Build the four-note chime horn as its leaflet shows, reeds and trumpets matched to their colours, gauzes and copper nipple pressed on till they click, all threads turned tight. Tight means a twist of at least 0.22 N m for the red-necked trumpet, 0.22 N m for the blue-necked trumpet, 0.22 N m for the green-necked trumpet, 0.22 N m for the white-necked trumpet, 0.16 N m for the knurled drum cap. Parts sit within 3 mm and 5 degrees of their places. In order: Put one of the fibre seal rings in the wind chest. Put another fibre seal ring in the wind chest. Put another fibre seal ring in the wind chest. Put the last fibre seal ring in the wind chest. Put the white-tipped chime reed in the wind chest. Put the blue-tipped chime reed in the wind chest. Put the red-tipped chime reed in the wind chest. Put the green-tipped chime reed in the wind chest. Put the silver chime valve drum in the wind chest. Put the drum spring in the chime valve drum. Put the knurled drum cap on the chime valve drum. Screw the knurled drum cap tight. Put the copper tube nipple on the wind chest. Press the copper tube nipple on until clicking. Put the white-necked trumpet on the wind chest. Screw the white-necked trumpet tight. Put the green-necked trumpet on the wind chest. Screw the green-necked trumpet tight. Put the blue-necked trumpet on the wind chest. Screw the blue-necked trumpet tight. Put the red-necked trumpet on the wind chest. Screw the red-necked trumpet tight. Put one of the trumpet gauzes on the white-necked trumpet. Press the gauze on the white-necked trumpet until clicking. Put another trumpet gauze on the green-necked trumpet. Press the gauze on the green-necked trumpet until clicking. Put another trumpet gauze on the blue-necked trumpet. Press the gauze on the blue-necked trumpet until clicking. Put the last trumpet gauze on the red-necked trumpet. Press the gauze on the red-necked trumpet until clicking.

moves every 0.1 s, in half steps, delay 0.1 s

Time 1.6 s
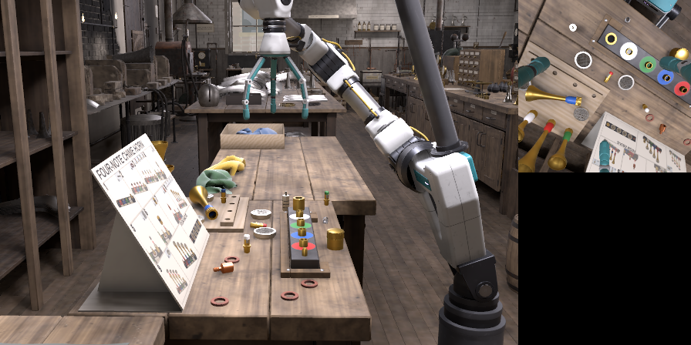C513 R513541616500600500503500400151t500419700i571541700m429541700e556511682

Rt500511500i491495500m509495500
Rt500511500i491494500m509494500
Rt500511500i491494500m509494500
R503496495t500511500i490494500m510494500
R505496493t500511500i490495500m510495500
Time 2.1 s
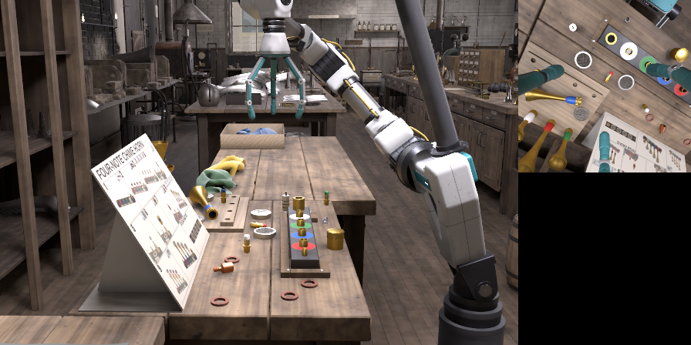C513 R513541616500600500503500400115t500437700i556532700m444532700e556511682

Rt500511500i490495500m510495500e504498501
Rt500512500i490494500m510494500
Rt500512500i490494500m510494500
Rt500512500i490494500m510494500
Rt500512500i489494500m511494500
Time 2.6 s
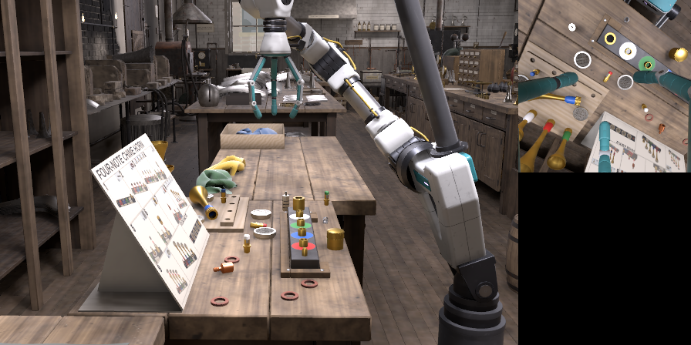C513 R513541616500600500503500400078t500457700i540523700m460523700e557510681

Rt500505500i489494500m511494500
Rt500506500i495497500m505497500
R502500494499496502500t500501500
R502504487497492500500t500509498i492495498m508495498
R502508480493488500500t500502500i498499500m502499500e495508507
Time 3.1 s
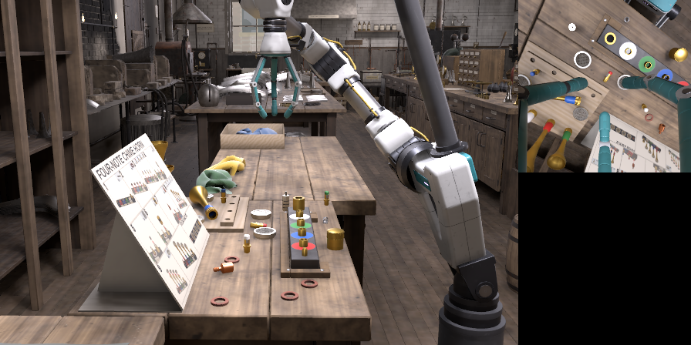C513 R513541616500600500503500400051t500469700i528516700m472516700e557510682

R502512472490484500500e496508509
R502514465486478500500e498508510
R503518458483472500500t500499500i501500500e495512511
R503524451480468501500e492516511
R504526442476464503500e492518514
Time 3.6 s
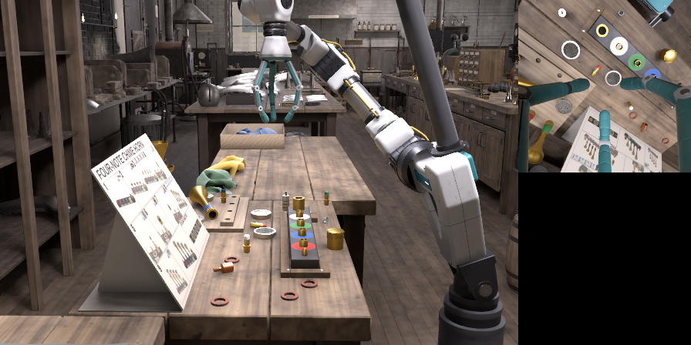C513 R513544609501600492517492402046t500471700i526515700m474515700e556511682

R510524434472462502500e491520516
R512524428468458504500e492520519
R515524423465456505500e489524519
R517522417461456507500e492524521
R522518413455456508500e494524523
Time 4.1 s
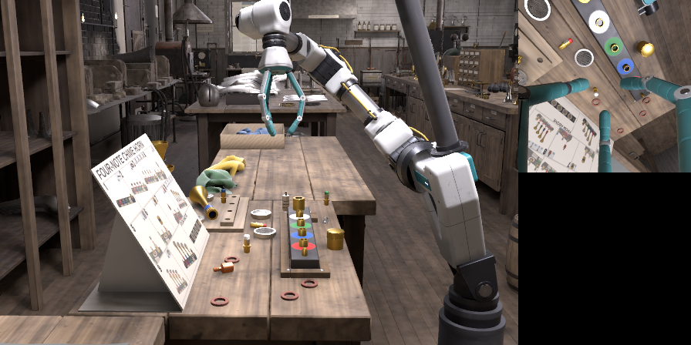C513 R515550594504596472545473415046t500471700i526514700m474515700e555514685

R523514408452456510500e491528523
R524508410450458512500e490530525
R523502408446460514500e490532525
R520496409444464517500e492532526
R517492412442470520500e492534526
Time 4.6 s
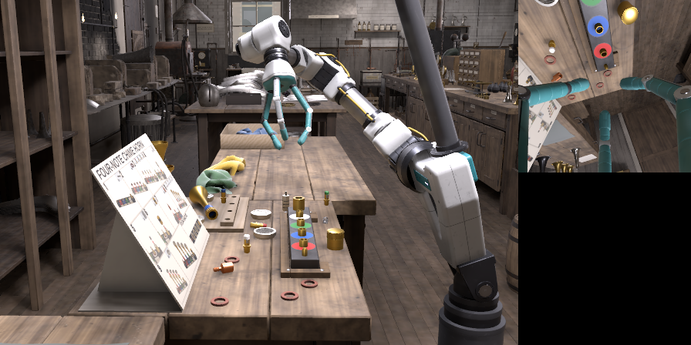C513 R520552572512581443571453448046t500471700i526514700m474515700e553518689

R511486418441478522500e494536530
R503482426440486524500e495538531
R493482434441494525500e494540530
R480482442444504524500e492542529
R470482452449514521500e494542530
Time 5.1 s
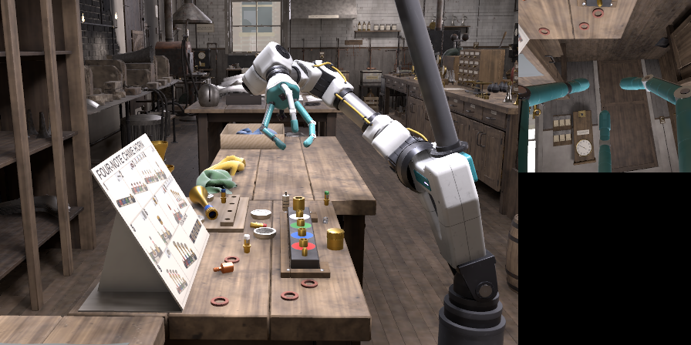C513 R522547553513552415586451483046t500471700i526514700m474515700e552524694

R459486464455526512500e497540529
R452492478462534498500e498538528
R451498486470538479500e497532522
R459502493477536460500e496524512
R469506493483532444500e496518509
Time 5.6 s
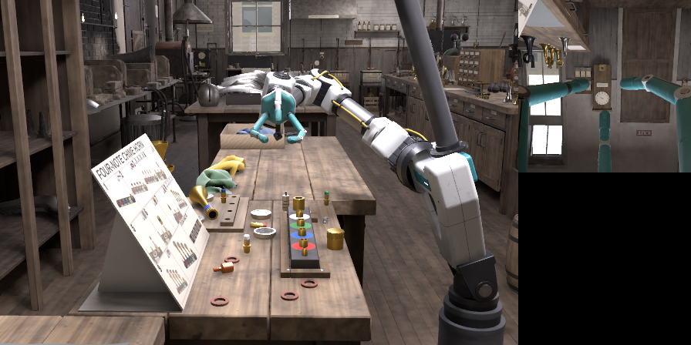C513 R511543545494522403585450483047t500471700i526514700m474515700e552530698

R477510494485526431500e497512505
R487512494487524425500e498508503
R496518492488520419500e499504504
R501528491491520418500e497502500
R504538491494520415500
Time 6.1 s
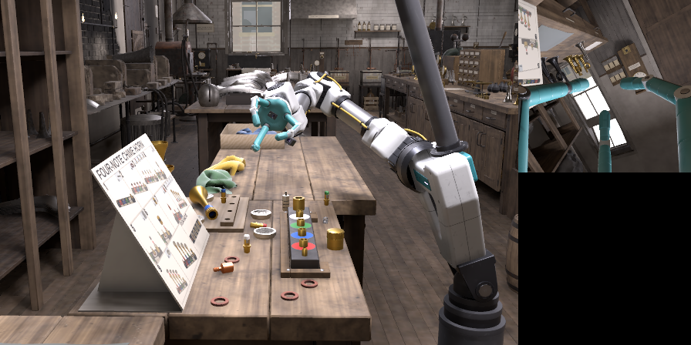C513 R505545544484518403545414477047t500471700i526514700m474515700e551532699

R506546492498520418500
R506548495502522421500e501488491
R499546494510526426500e499484487
R488536496520530436500e497478481
R477516501530532450500e496466468
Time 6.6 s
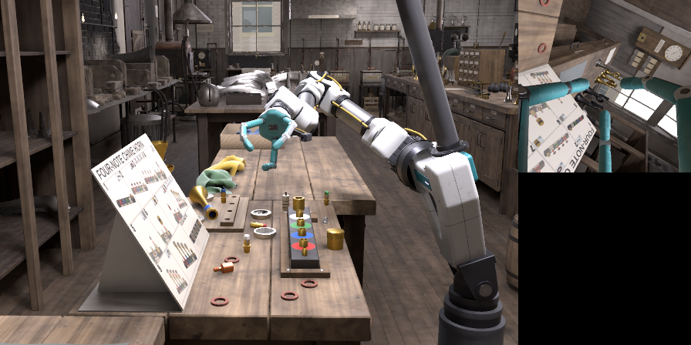C513 R505555543482527406482405476047t500471700i526514700m474515700e550531697

R472486505537532468500e495462462
R472460512540528481500e495464462
R475442519538524490500e493468461
R483428525536520494500e494468459
R498422528535518495500e494470459
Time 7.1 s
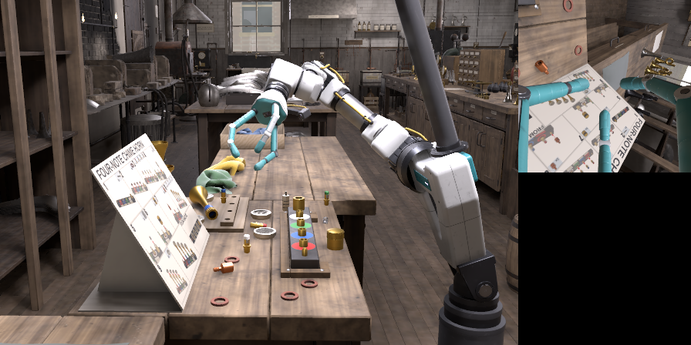C513 R498555546472555421453421461047t500471700i526514700m474515700e549523689

R511424530533514494500e496470461
R523430533533512494500e498472462
R532436537532508493500e501472464
R540446540535502492500e496478463
R543460543536498491500e498478464
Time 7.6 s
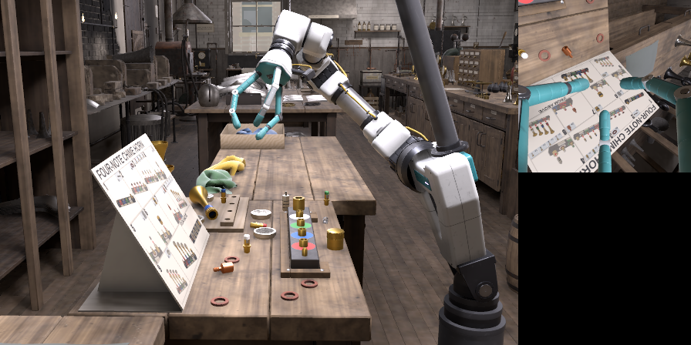C513 R499540555468574440445434448047t500471700i526514700m474515700e549516681

R542478544540492489500e497482466
R537502548544484489500
R528530551551474489500
R513558551551466489500e487494466
R501572544547466489500e485500472
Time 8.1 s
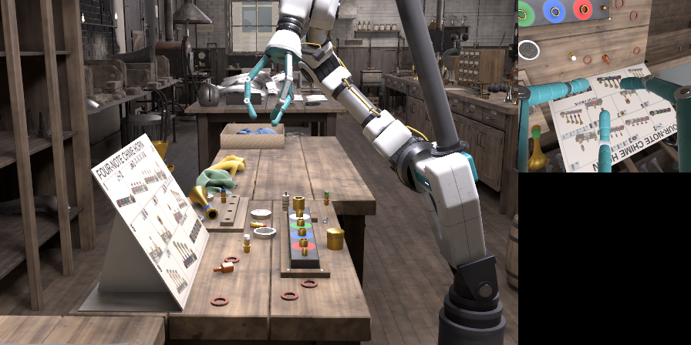C513 R508538567478590464447457427047t500471700i526514700m474515700e548511673

R494576540540466489500e489500480
R492574536532470489500e489504485
R493570531527472490500e490506490
R492562529521476490500e489506492
R494554525519478491500e490506493
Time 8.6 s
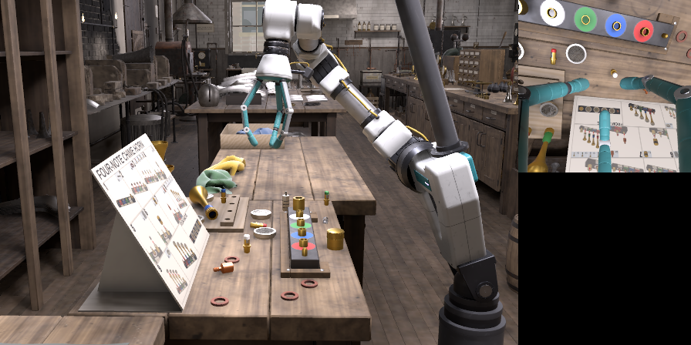C513 R508555578492599488466485407046t500471700i526514700m474515700e546511668

R495544521516482491500e490506493
R496536517513486492500e492506494
R498528513509490494500e492506497
R501520508507492497500e494506498
R502510504e496504499
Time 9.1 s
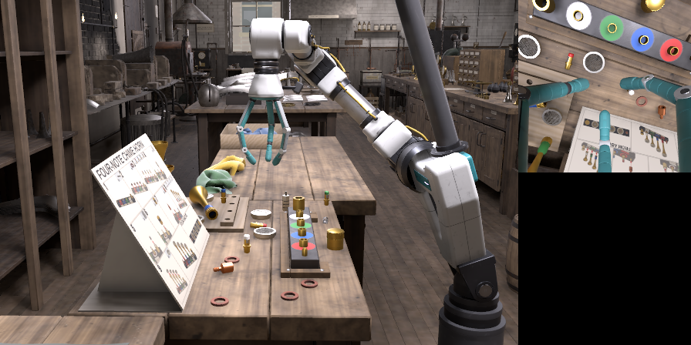C513 R507566584499600498478498402046t500471700i526514700m474515700e545512667

R502504501503498500500
hold
hold
hold
R490502479500494500500
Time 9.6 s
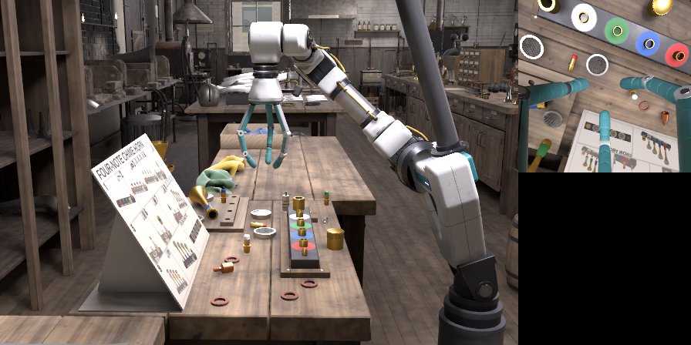C513 R507567585500600500480500402046t500471700i526514700m474515700e545512666

R481510457500488500500
R466532430500480500500
R458556414500474500500e448532427
R454574405500470500500e447540422
R453582404499470502500e448544417
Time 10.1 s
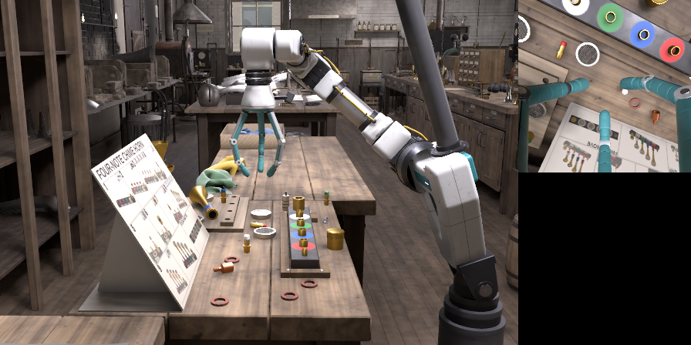C513 R502572575501600500490500400047t500471700i526514700m474515700e539515657

R453588406499472502500
R455592410499472502500
R461598416499474502500
R466598427499478502500e463560435
R476588447499484502500e473550454
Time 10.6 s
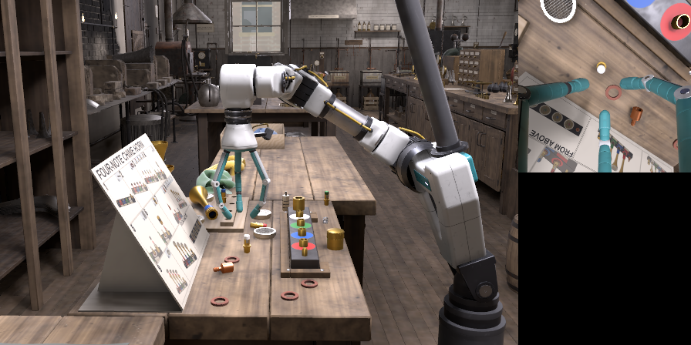C513 R491592555501600500513500401046t500471700i526514700m474515700e528526639

R486572468e480540476
R496544485499496502500e488524489
Re494512498
hold
hold
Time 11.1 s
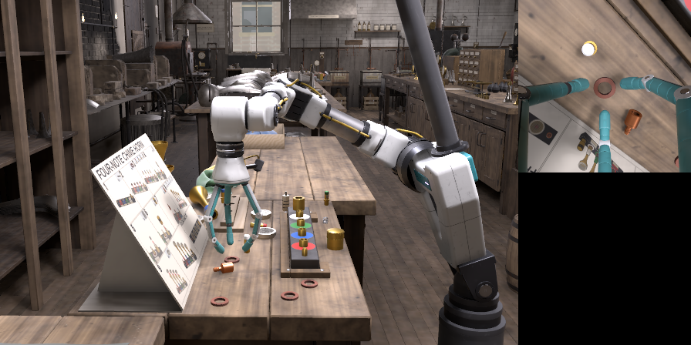C513 R488607548501600500520500402046t500471700i526514700m474515700e525533632

hold
hold
hold
R501514496
R499526494
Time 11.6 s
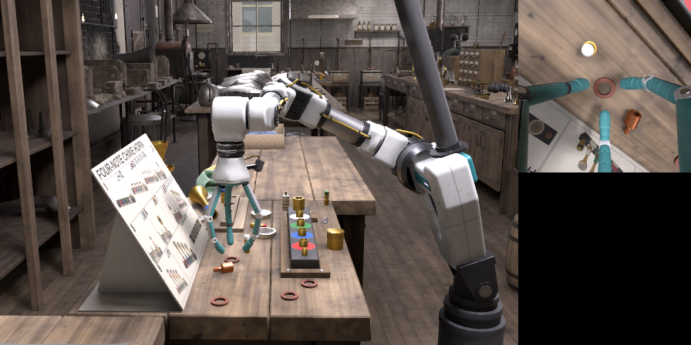C513 R488607548500600500520500402046t500471700i526514700m474515700e525533632

R499536494
R500534497
R503524500
R503510500
hold
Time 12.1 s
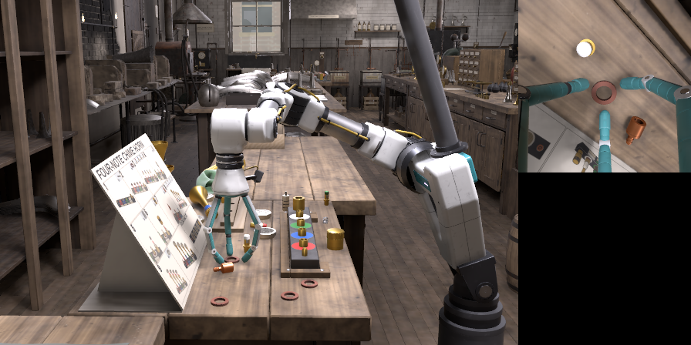C513 R487613548500600500520500402046t500471700i526514700m475515699e523536632

hold
Rt500503500i497499500m502498500
Rt500505500i496498500m504497500
Rt500505500
Rt500505500i496498500m504497500
Rt500505500i496498500m504498500
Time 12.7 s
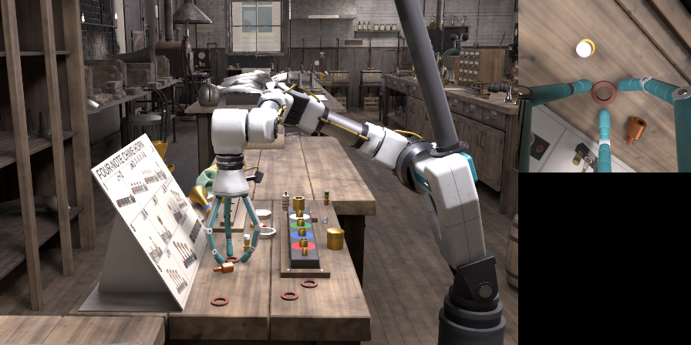C513 R487613548500600500520500402039t500475700i522513699m477513699e523536632

Rt500505500i496498500m504498500
Rt500505500i496498500m504498500
Rt500505500i496498500m504498500
Rt500501500i500499500m501500500
Rt500505498i494496498m506497498
R502498497t500507497i491494497m509495497
R504480498i491495497
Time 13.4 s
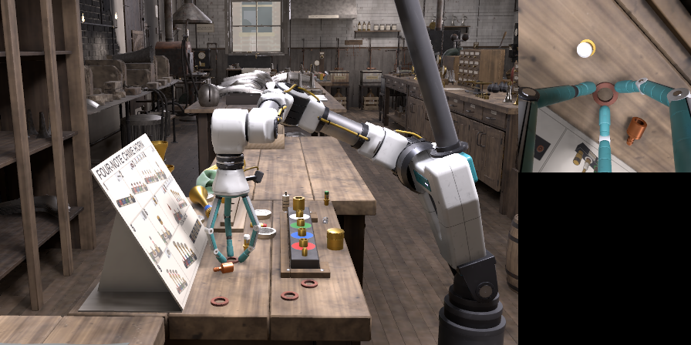C513 R487613548500600500520500402029t500480700i518511699m481511699e523536632

R504456498
R503440500t500504499i494497498m506496498e512476494
R501438498t500505499i493496498m507496498
R503456500t500507498i492495497m509495497
Rt500508498i490494497m510494497
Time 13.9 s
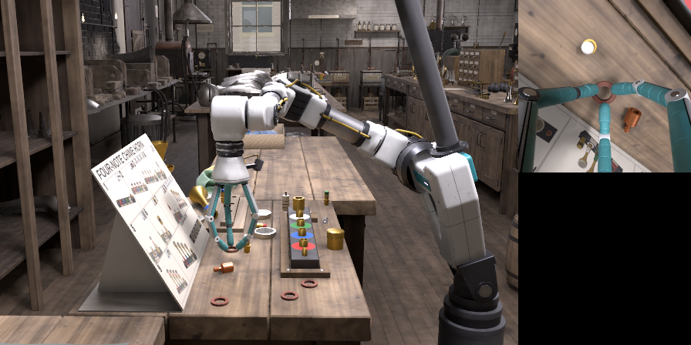C513 R487605548500600500520500402020t500485698i514508698m485509698e525532632

R501494498m511494496
hold
Ri489494496
hold
B497507501
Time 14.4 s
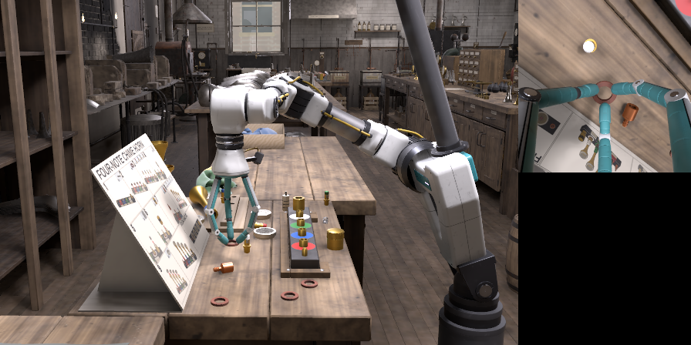C513 R487602548500600500520500402020t500485698i514508699m485509698e525531631

B492519503
B486532504
B481543506
B477551507
B475555508
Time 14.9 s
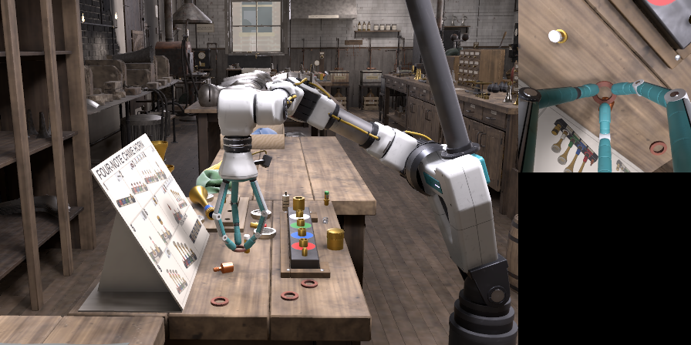C513 R493602535501600499521499402020t500485698i514509699m485509698e531532617

B475555508
R500498503499500502500 B476552507
B479546507
B483537506
R500496507 B488526504
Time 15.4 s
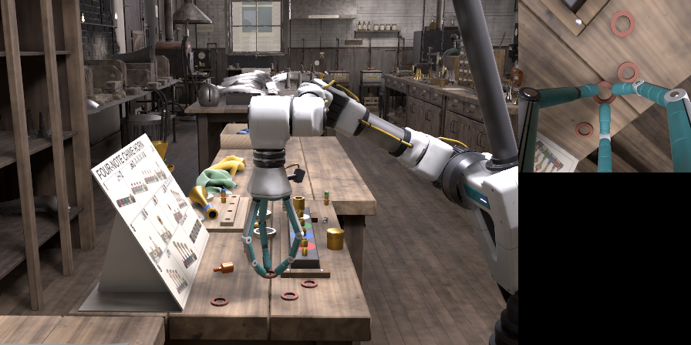C513 R509603501500600500524500403020t500485698i514509699m485509698e543531587

B494513502
hold
hold
hold
hold
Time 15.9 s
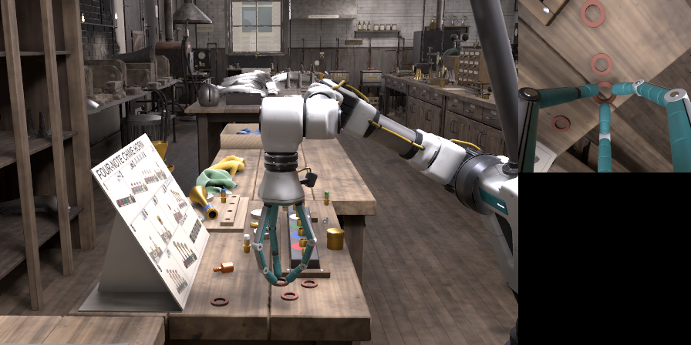C513 R512602495500600500524500403020t500485698i514508699m485509698e547531582

hold
hold
hold
hold
R505486518500506500500
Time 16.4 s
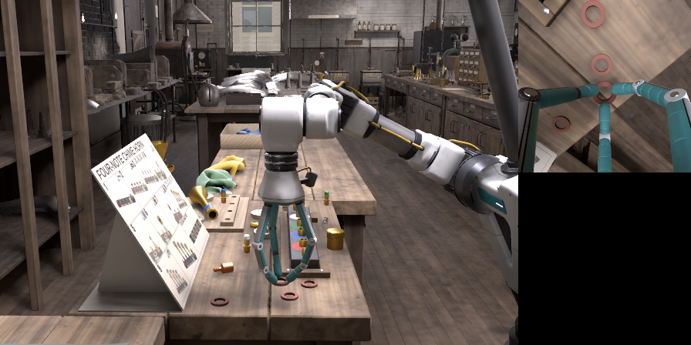C513 R513602494500600500525500403020t500485698i514508699m485509698e547531580

R510476541500512500500
R515466576500522500500
R519466601500528500500e514474595
R521468617500534500500e522472611
R522474625500536500500t500505499i494496498m506496499e530476618
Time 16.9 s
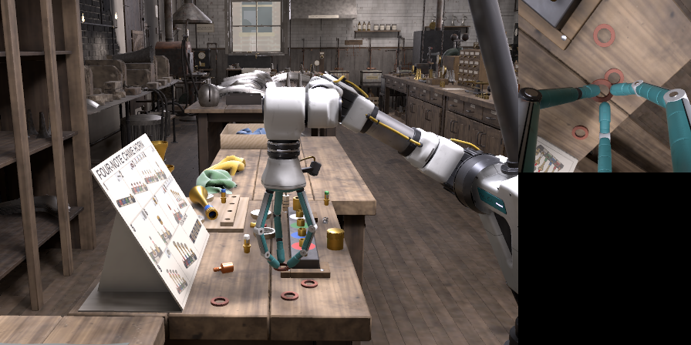C513 R514598505500600499514500401006t500490697i507505696m492505696e548528592

R523478628501538498500t500505499i496497499m505497499e532484615
R520482611500532497500t500496503i504502504m496503504e531492602
R513488568501520498500t500497503i503502504m497502504
Rt500499502i501501503m498501503
Rt500503501i498499501m502499501
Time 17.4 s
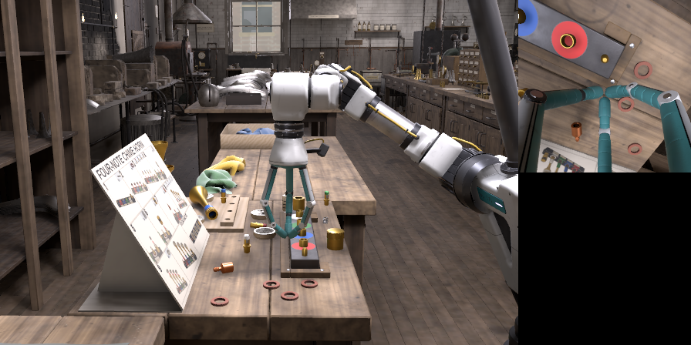C513 R518593531500600498489498401006t500490699i508504699m492505698e555523616

Rt500504500i496498500m504498500
Rt500504500i496498500m504498500
Rt500501500i501500500m500499500
R501484498t500493500i506503500m494503500
R501464496500498500500t500487500i511506500m490506500
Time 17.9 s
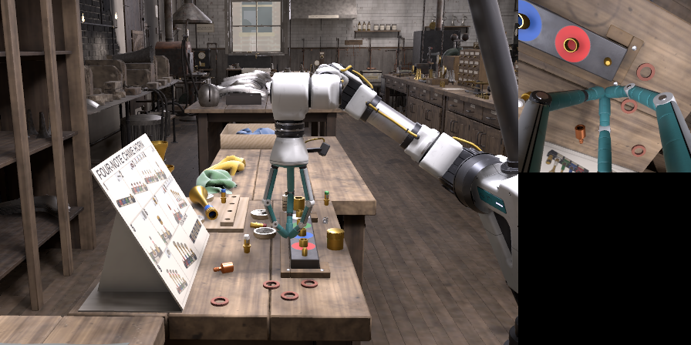C513 R518593531500600499488499401001t500494700i506503700m494504700e555523615

R490460473500486500500t500483500i514508500m486508500
R472476439500470500500t500484500i514508500m486508500
R458510414502458501500e463524413
R454544409502456501500i505503500m495503500e458536407
R466558427502464501500
